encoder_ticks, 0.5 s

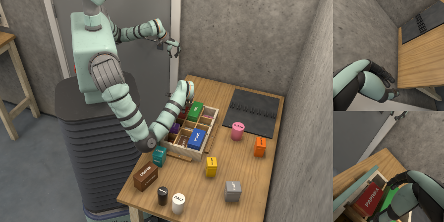R joints 18 24 -27 114 67 -93 17, 389 -87 105, -2 0 -100, 58 81 -1, 72, tips 12 -6 104, 18 79 105, 3 79 105. L joints 17 42 -18 131 63 -113 79, 408 238 187, 0 0 -100, -100 0 0, 13, tips 13 -26 105, 18 -52 106, 3 -52 105. Torso joints 344. Base. Camera 1 -1186 1136, 19 71 -68, 97 -25 1
2249,2323,1739,3350,2813,985,2240,72,12,-6,104,18,79,105,3,79,105,2239,2531,1847,3536,2768,759,2946,13,13,-26,105,18,-52,106,3,-52,105,344,0,0,2048

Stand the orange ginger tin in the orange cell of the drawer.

2285,2344,1855,3247,2765,1011,2313,55,13,5,104,18,73,105,4,74,105,2239,2531,1848,3537,2770,758,2947,14,13,-26,105,18,-51,106,3,-52,105,343,0,0,2048
